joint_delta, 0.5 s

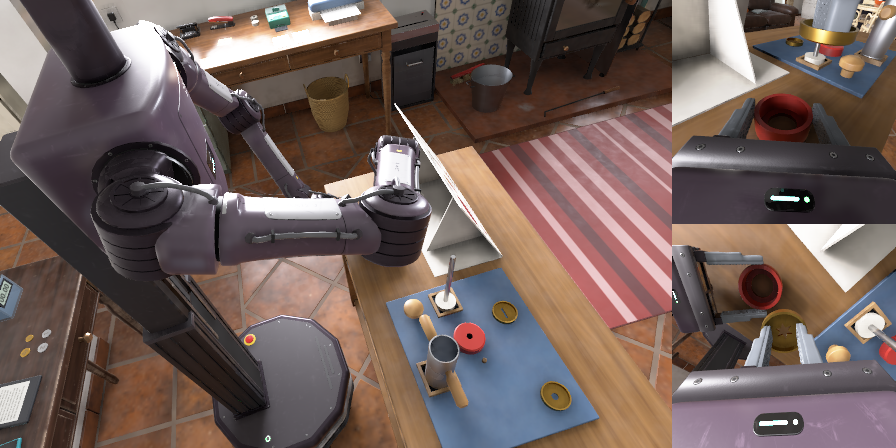R joints 74 12 -105 77 -69 -11 -68, 454 -24 899, -1 -1 -100, 68 -73 0, 30. L joints 26 30 -97 61 36 22 -126, 457 32 811, 60 -76 -24, -79 -62 0, 70. Torso joints 878. Base. Camera 237 -579 1703, 10 63 -77, 94 -30 -13

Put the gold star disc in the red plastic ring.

R446372465322556519420505 L500500499499499497499490 B500500500
